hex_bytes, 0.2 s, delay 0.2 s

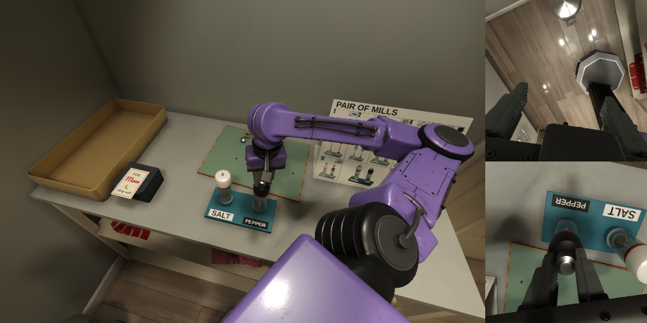R 57 493 352, 0 100 0, -99 0 -11, 25. L -531 223 -147, 0 100 0, 73 0 69, 94. Base. Head -43 50. Camera 681, 0 76 65, 100 0 0

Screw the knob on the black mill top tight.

800800800805801847A15800800800800800800000800800800800800
